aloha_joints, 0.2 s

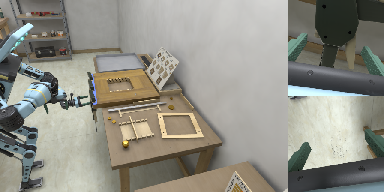R joints 123 67 -82 125 97 -98 -31, 412 -305 938, 0 0 -100, 100 -1 0, 110. L joints 81 17 -102 72 -44 -74 122, 643 103 704, 100 4 1, 4 -100 -1, 110. Torso joints 358. Base. Camera 550 -1440 1712, 33 77 -54, 93 -38 4
[1.410, 0.303, -1.779, 1.265, -0.770, -1.292, 2.126, 1.00, 2.148, 1.176, -1.429, 2.185, 1.691, -1.710, -0.544, 1.00, 0.358, 0.000, 0.000, 0.000]

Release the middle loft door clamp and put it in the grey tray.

[1.429, 0.277, -1.775, 1.193, -0.756, -1.243, 2.150, 1.00, 2.149, 1.176, -1.428, 2.185, 1.692, -1.711, -0.544, 1.00, 0.357, 0.000, 0.000, 0.000]
